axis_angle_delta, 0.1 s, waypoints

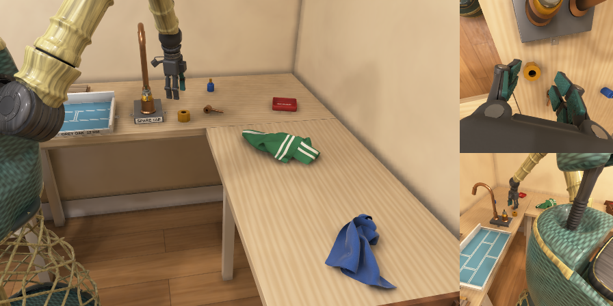R 756 -213 991, 13 3 -99, 97 18 13, 64. Base. Camera -522 -1013 1604, 79 34 -52, 41 -91 3

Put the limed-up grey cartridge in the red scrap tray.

position: -0.8 1.7 3.7; rotation: 0.20 -0.10 -0.97 35.9; gripper: 6.3
base: 0.1 0.0 0.1
